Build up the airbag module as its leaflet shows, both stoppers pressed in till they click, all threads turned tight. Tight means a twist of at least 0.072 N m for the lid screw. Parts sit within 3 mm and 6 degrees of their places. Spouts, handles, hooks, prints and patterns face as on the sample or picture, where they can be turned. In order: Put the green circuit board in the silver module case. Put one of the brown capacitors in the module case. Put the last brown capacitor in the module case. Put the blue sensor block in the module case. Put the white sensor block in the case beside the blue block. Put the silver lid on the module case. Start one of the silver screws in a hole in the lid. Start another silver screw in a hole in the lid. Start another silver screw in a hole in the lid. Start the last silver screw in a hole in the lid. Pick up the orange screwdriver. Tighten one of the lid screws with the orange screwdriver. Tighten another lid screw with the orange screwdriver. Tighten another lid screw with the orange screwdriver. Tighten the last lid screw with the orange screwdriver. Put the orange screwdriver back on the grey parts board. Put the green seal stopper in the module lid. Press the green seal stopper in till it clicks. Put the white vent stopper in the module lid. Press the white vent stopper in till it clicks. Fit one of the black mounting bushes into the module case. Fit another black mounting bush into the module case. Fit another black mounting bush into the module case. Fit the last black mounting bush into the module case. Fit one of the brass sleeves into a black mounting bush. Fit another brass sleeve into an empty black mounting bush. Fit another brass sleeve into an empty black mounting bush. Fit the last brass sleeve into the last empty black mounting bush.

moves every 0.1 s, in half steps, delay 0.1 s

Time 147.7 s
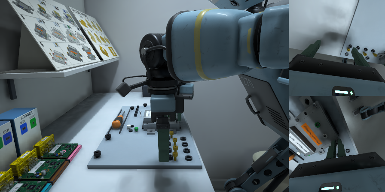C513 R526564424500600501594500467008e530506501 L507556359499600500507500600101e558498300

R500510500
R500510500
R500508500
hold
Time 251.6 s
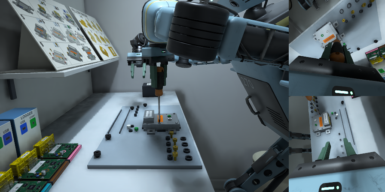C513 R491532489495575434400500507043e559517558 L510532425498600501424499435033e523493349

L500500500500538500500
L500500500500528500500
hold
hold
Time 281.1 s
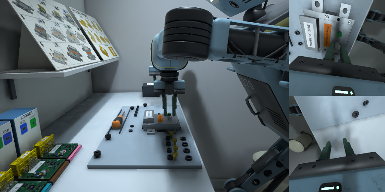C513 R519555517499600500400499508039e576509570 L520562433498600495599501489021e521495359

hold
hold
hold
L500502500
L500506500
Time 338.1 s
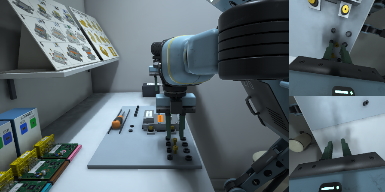C513 R519555517499600500400499507028e576509570 L519566395499600500600501494026e536500320

L500512500
L500506500
hold
hold
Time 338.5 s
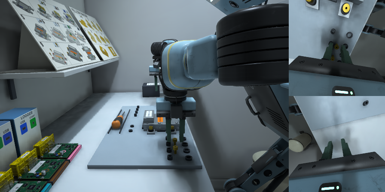C513 R519555517499600500400499507028e576509570 L519570395499600500600501494026e536502320

L500500500500500500474
hold
hold
hold
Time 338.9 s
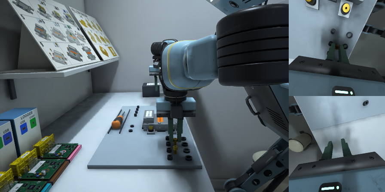C513 R519555517499600500400499507028e576509570 L519570395499600500600501494013e536502320

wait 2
L500478500
L500456504
Re500498500 L502438523e492464518
L503432548e481454539
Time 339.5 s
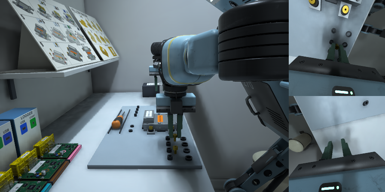C513 R519555517499600500400499507028e576509570 L519565395498600500600502494012e536500320

L504448573
L507472592
L508486600
L508494602e465490601
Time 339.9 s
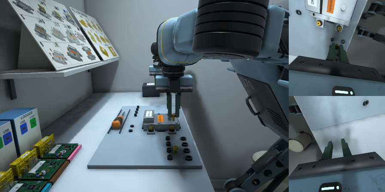C513 R519555517499600500400499507028e576509570 L520554407499600500600501494012e529492333

L508498602e473488600
L506502600
L506506600
L508508600
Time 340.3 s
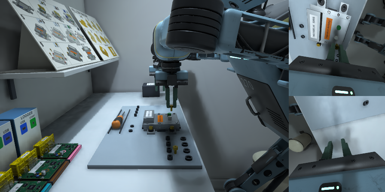C513 R519555517499600500400499507028e576510570 L522553433499600500600501494012e522491356

L508516589
L505522577e501512577
L503534552e501514553
L500540530e500520530
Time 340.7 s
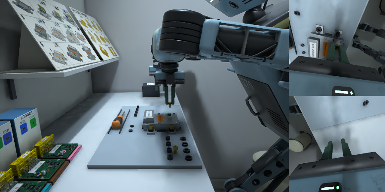C513 R519555517499600500400499507028e576510570 L523556451499600500600501494012e521493376

L500534511e499520513
L501520502e499510503
L500508500
hold
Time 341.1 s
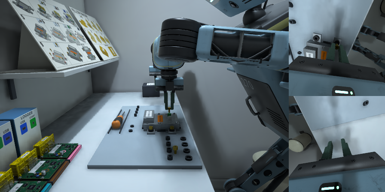C513 R519555517499600500400499507028e576509570 L523563457499600500600501494012e521497380

hold
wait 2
L502502499
L502506499
L500510500
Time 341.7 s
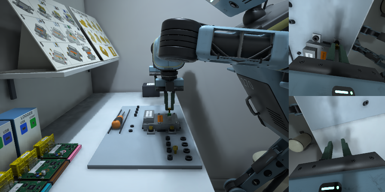C513 R519555517499600500400499507028e576509570 L523564457498600500600502494012e521497380

L500510500
L500510500
L500510500
L500510500
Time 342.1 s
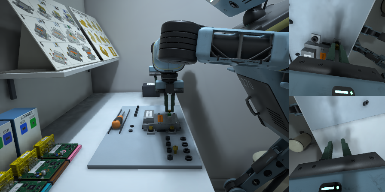C513 R519555517499600500400499507028e576509570 L523566457498600500600502494012e520498380

L500514500
L500516500
L502518499
L502520499
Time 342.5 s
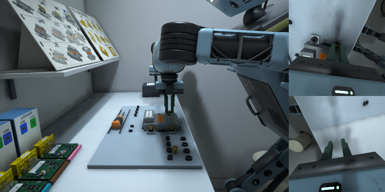C513 R519555517499600500400499507028e576509570 L523567457498600500600502494012e520499380

L502522499
L502522499
L502522499
L502520499
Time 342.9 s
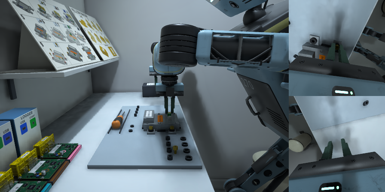C513 R519555517499600500400499507028e576509570 L523569457498600500600502494012e520500380

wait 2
L502508499
L502502499499502498510
L502502499499502498508
hold
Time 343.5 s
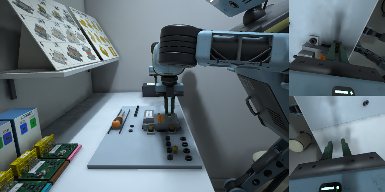C513 R519555517499600500400499507028e576509570 L523569457498600500600502493012e520500380

hold
L500500500
L500492500
L500484500
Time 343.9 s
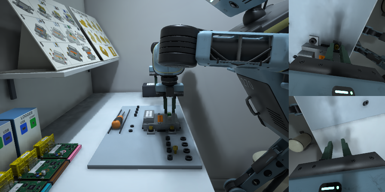C513 R519555517499600500400499507028e576509570 L523569457499600500600501493020e520500380

L500484500
L500490500
hold
hold
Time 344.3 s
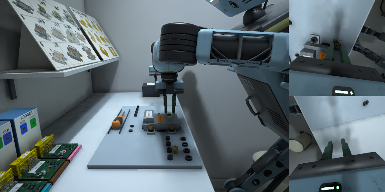C513 R519555517499600500400499507028e576509570 L523566457499600500600501493020e520499380

L500500500500500500486
hold
hold
hold
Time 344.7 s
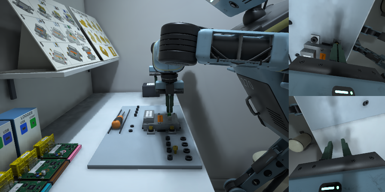C513 R519555517499600500400499507028e576509570 L523566457499600500600501493002e520499380

hold
L500506500
L500514500
L500518500
L500522500
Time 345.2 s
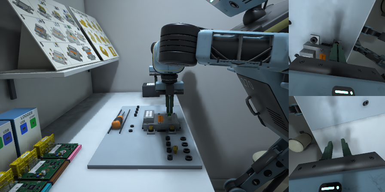C513 R519555517499600500400499507028e576509570 L523567457499600500600501493002e520500380

L500528500e500506506
L500532500e500510504
L500534500
hold
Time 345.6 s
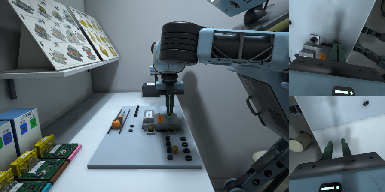C513 R519555517499600500400499507028e576509570 L523567457498600501600502493002e520499380

hold
L500512500
L500488496500500500524
L498460473500500500500
L496440444
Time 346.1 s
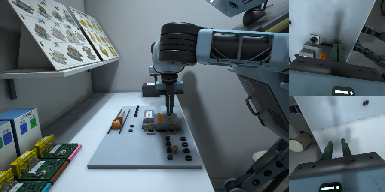C513 R519556517499600500400499507028e576510570 L523567456499600500600501493006e520499380

L494454415e501468412
L491478401e505476400
L488490393
L490494393
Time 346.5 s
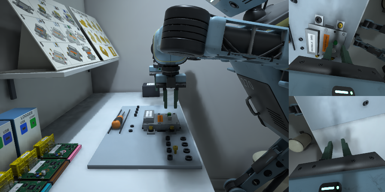C513 R519555517499600500400499507028e576509570 L523557442498600500600502493026e521492362

L492498394
L492500392e532500398
L490504393
L490504395
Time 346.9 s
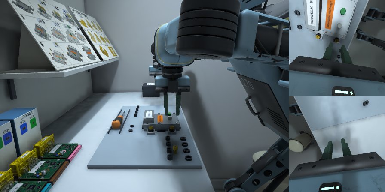C513 R519555517499600500400499507028e576509570 L520556416498600501600502493026e527493339

L492508394
L492512398e557514412
L492516411e553510431
L494520432
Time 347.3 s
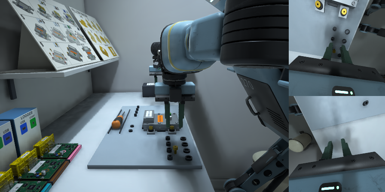C513 R519555517499600500400499507028e576509570 L519558395499600501600501493026e539496317

L497520463
L497514486
L499508496
hold
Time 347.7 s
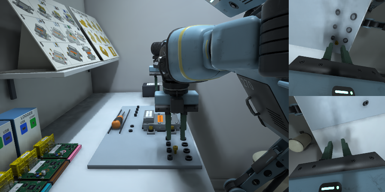C513 R519555517499600500400499507028e576510570 L518562383499600500600501493026e545498310

hold
hold
hold
L500512500
L500524500
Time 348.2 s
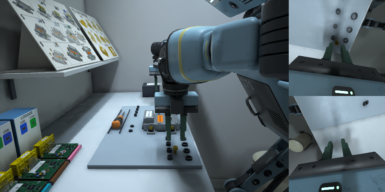C513 R519555517499600500400499507028e576510570 L518562382498600500600502493026e545499310

L500528500
L502526499
L500520500
L500512500
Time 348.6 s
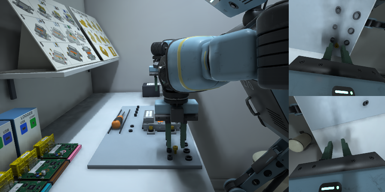C513 R519555517499600500400499507028e576510570 L518568382499600500600501493026e544501310

L500506500
hold
hold
L500498500500500500474
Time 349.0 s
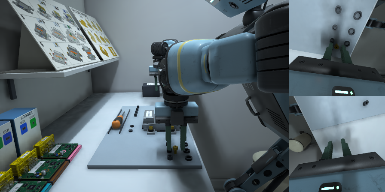C513 R519555517499600500400499507028e576510570 L518569382499600500600501493026e544502310

hold
L500500500
hold
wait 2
L500480500
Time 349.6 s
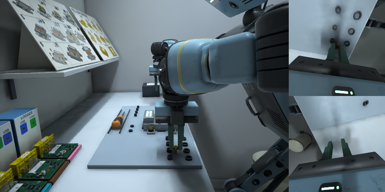C513 R519555517499600500400499507028e576510570 L518569382499600500600501493013e544502310

L500458504
L498438518e494466513
L494428536
L490440564
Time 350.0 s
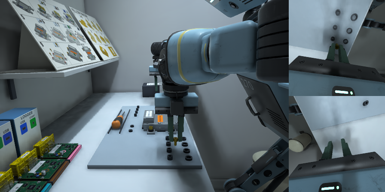C513 R519555517499600500400499507028e576510570 L518561384498600500600502493013e544498311

L485466585
L483484596
L485492597e450484589
L485496597e457484591
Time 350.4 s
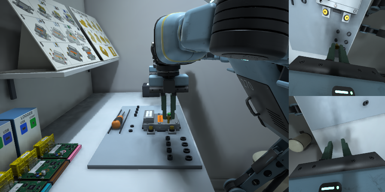C513 R519555517499600500400499507028e575510570 L515552401499600500600501493013e533492326

L484498600e462492593
L483500598e469498593
L483500598e475500593
L484502600e481502592
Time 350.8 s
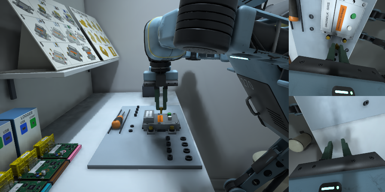C513 R519556517499600500400499507028e576509570 L511551420499600500600501493013e524490346

L485506597e487504597
L483508596
L484510594
L487518580
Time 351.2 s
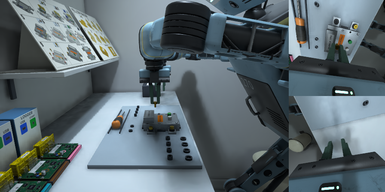C513 R519555517499600500400499507028e576509570 L507552444499600500600501493013e521491368

L490524559
L493536533
L497546510e499520509
L500536500e499510503
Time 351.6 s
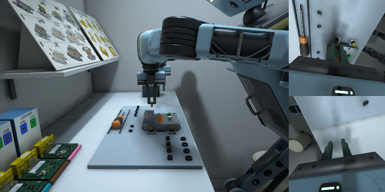C513 R519555517499600500400499507028e576509570 L505556458499600500600501493013e521496382

L500520500e499508498
L500508500
hold
hold
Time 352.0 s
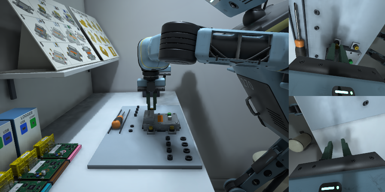C513 R519555517499600500400499507028e576510570 L505563458498600500600502493013e521498382

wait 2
L500502500
L500506500
L502510499
L502510499
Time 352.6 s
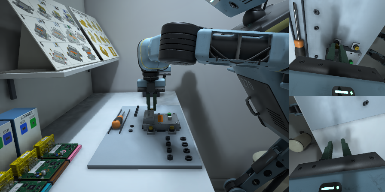C513 R519555517499600500400499507028e576510570 L505564458499600500600501493013e521499382

L500510500
L498510501
L500510500
L500514500
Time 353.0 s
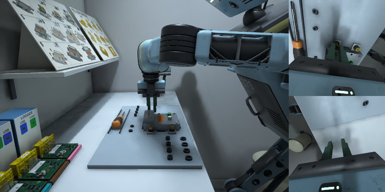C513 R519555517499600500400499507028e576510570 L505566458498600500600502493013e521500382

L500516500
L500518500
L502520499
L502520499
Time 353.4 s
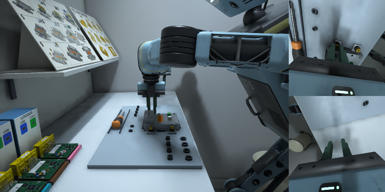C513 R519555517499600500400499507028e576510570 L505567458498600500600502493013e520501383

L502520499
L502520499
L502518499
L502516499
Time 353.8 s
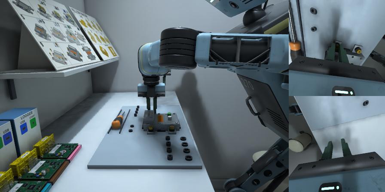C513 R519555517499600500400499507028e576510570 L505569458498600500600502493013e520502383

hold
hold
L502510499
L502502499499500498510
L502502499499500498507
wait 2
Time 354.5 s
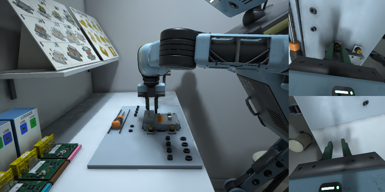C513 R519555517499600500400499507028e576510570 L505569458499600500600501493020e520502382

L500498500
L498492501
L498484501
L501486502
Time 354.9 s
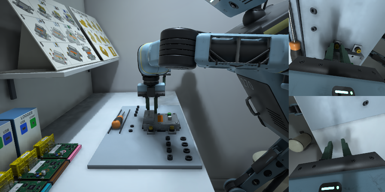C513 R519555517499600500400499507028e576510570 L505568458499600500600501493020e520502383

L501490502
hold
hold
L500500500500500500487
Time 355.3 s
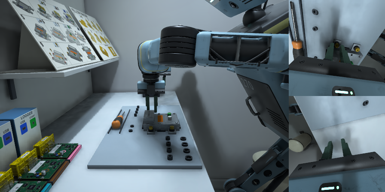C513 R519555517499600500400499507028e576510570 L505566458499600500600501493020e520501383

hold
hold
hold
L500502500
L500508500
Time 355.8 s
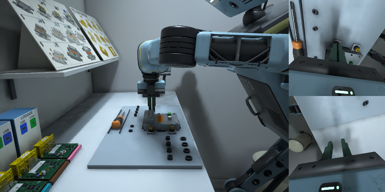C513 R519555517499600500400499507028e576510570 L505566458499600500600501493003e520501383

L500512500
L500514500e501500502
L500516500
L500522500
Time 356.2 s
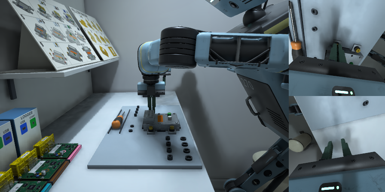C513 R519555517499600500400499507028e576509570 L505567458499600500600501493003e521501383

L500528500
L500532500
L500536500
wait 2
L500514500
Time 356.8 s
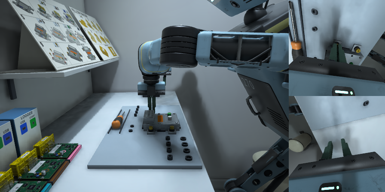C513 R519555517499600500400499507028e576509570 L505567458498600500600502493003e521501383

L501488497
L504448492500500500500
L506412481501500502540e501448474
L515420448500500500540e501448446
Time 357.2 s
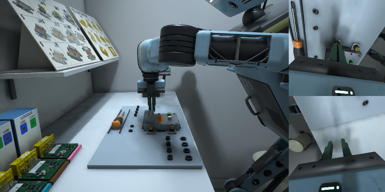C513 R519556517499600500400499507028e576509570 L505565458499600500600501493003e521499382

L523446419500500500540e500462415
L526460403500500500540e504470402
L529464400500500500540e511474398
L531464401499500498540e517478397
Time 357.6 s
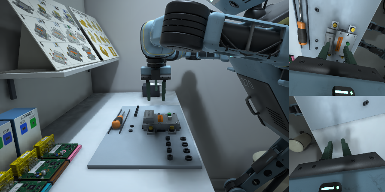C513 R519555517499600500400499507028e576509570 L510549442498600500600502493052e521489365

L529462401499500498534e524478404
L529464400
L529466401
L526466405
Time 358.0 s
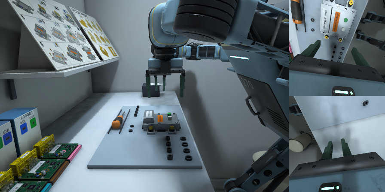C513 R519555517499600500400499507028e576509570 L516541421498600501600502493100e527485343

L525470414
L518478435
L511486462e523494466
L506494481
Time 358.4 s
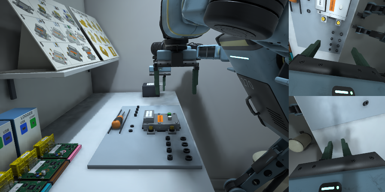C513 R519555517499600500400499507028e576509570 L521534404498600501600502493100e535484326

hold
hold
hold
hold
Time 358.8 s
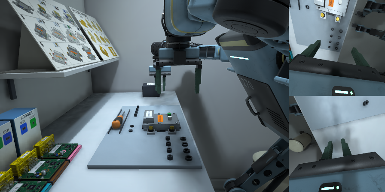C513 R519555517499600500400499507028e576509570 L523533400498600500600502493100e537484324

hold
hold
hold
hold
